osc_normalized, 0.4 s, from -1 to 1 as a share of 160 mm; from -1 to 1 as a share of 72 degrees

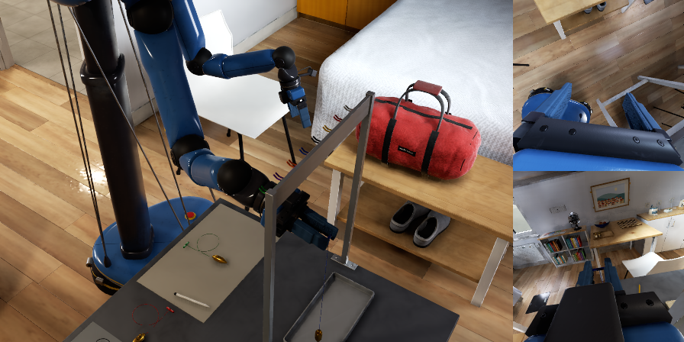R 454 -824 376, 77 -62 -16, -63 -78 0, 23. L 507 3 79, 27 -14 -95, 28 -94 21, 94. Base. Camera 286 -1546 1153, 4 76 -64, 100 -5 0

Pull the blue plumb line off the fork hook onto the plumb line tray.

[0.043, 0.056, -0.139, 0.058, 0.069, 0.007, 0.70, 0.000, 0.000, 0.000, 0.000, 0.000, 0.000, -1.00, 0.000, 0.000, 0.000]
